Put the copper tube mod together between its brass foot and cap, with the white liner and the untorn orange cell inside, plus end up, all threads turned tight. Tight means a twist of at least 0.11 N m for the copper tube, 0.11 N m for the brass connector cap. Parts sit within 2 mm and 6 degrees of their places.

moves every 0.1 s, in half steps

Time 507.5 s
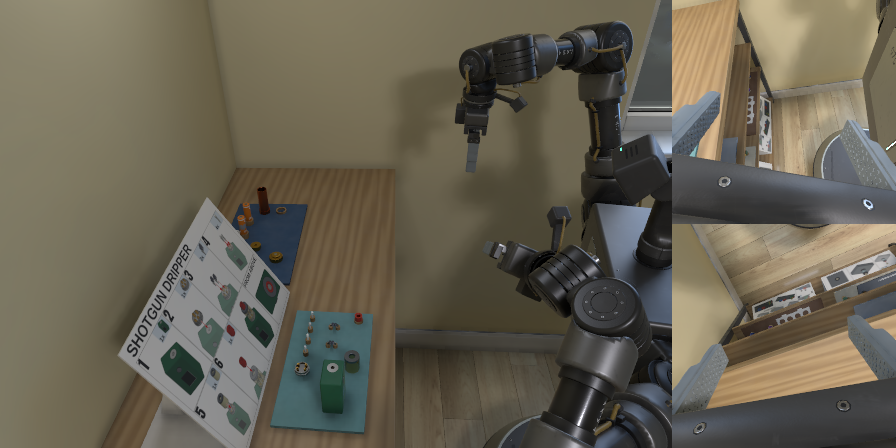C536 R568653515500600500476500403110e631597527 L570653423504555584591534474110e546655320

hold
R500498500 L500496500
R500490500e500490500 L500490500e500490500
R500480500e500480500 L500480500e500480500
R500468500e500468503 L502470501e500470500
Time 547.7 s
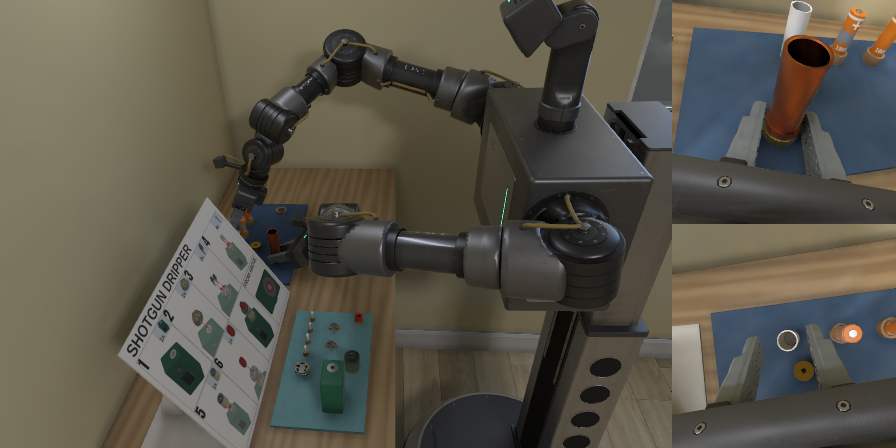C536 R425693514454589498497500600043e498606554 L449711506418547532536500593033e492643427

hold
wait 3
R500500500
hold
hold
R499518502500500500493
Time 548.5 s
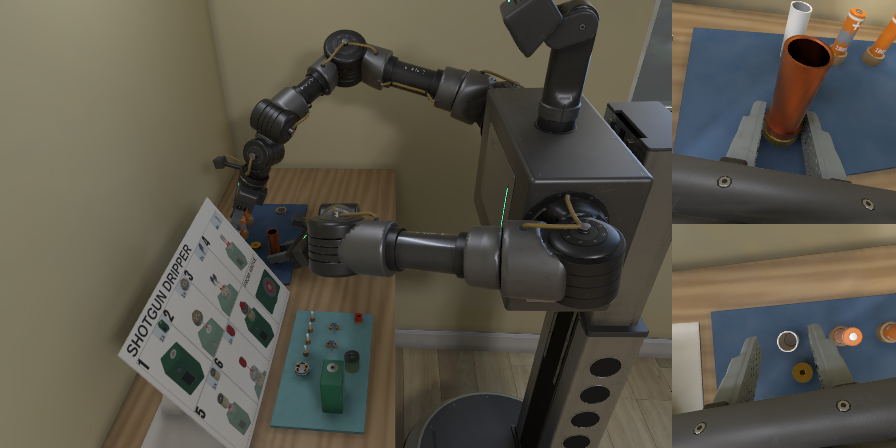C536 R425693514453588498496500600043e498606554 L449711506418547532536500593033e492643427

R497534500500500500488
R497538500
R497530500
R500518500
hold
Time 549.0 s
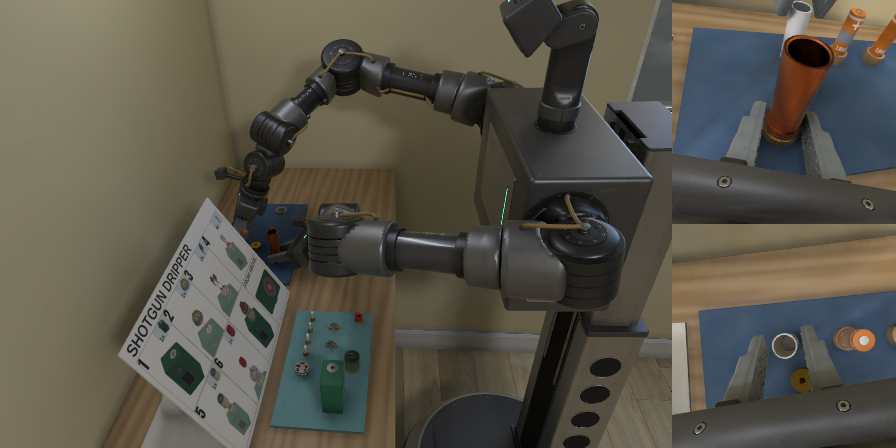C536 R424700514453588498496500600031e497611553 L449711506418547532536500593033e492643427

hold
R500500500500500500487
hold
hold
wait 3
R500478500
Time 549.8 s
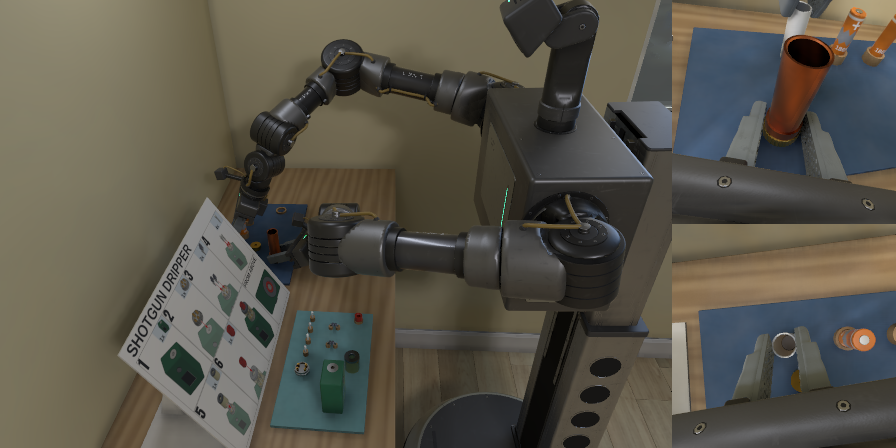C536 R424700514453589498496500600021e497611553 L449711506418547532536500593033e492643427

R500454500
R501440498500492500500
R504442498500482500500
R509448495500472500500
R515452491500466500500
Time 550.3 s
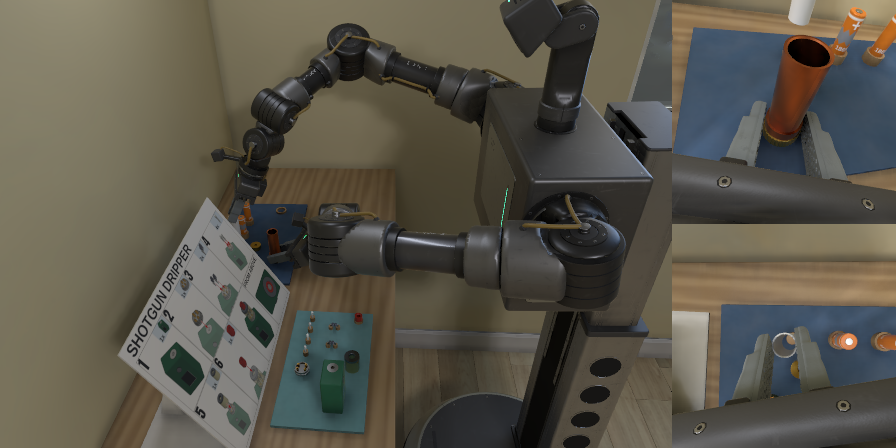C536 R426686514454588492482500598021e500603557 L449711506418547532536500593033e492643427

R526458487500464500500
R534464487500462500500
R544470481498462499500e526472532
R549474481498462499500
R562476478500462500500
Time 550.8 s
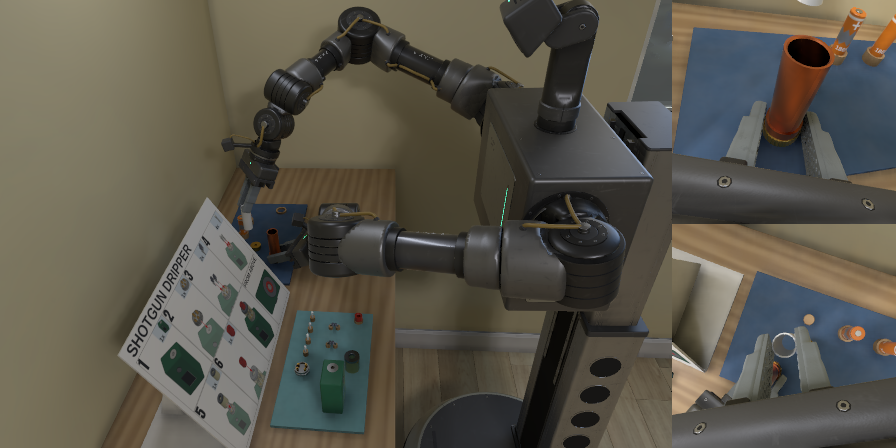C536 R436678509459588477451500587021e506596565 L449711506418547532536500593033e492643427

R569480476500464500500
R563486477500464500500
R553496479498462499500
R535506485498464499500
R519512492498468499500
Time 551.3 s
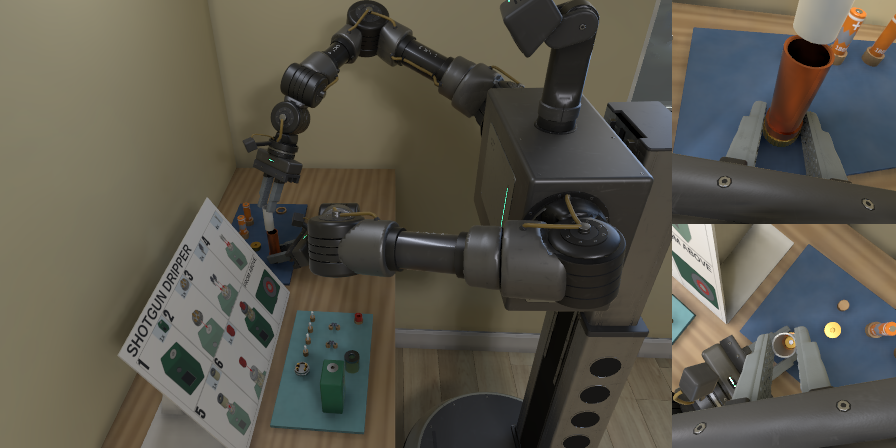C536 R449676505468588465426500567021e511594572 L449711506418547532536500593033e492643427

R508510496500480500500
R504504498
hold
hold
hold
R500502500
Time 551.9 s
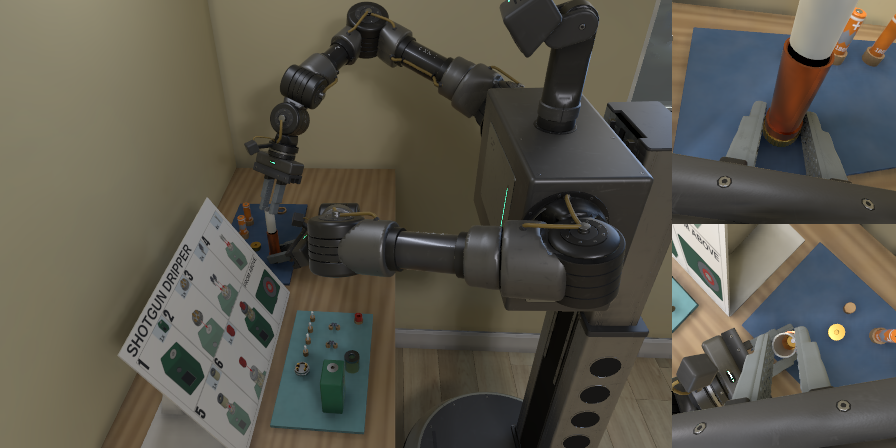C536 R450677504470588463422500562021e511595572 L449711506418547532536500593033e492643427

R500506500500500497500
R500510500
R500512500
R500512500
R500510500
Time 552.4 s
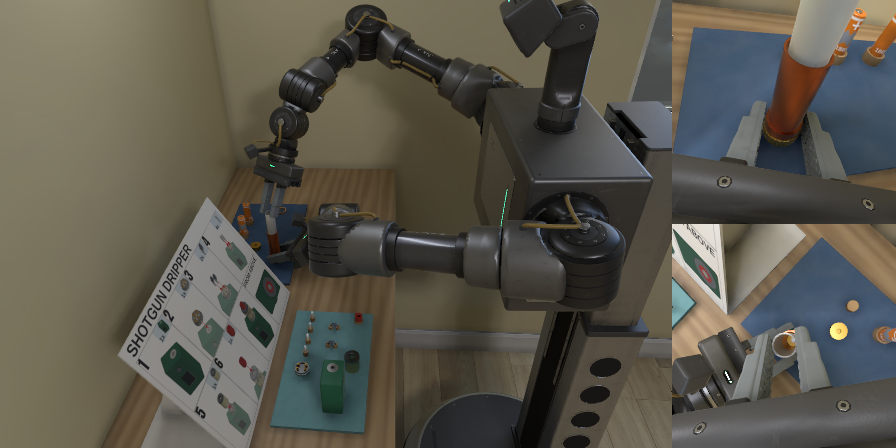C536 R450680504472588463422501562021e511597572 L449711506418547532536500593033e492643427

R500510500
R500510500
R500512500
R500512500
R501510498
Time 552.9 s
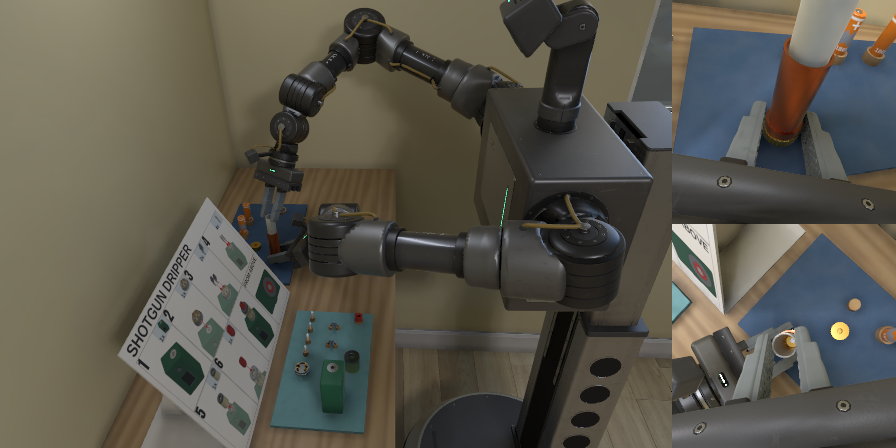C536 R450683504472588463422501562021e510599572 L449711506418547532536500593033e492643427

R501510498
R501510498e497498495
R500512500e497498495
R500510500e497502497
R500510500e497508500
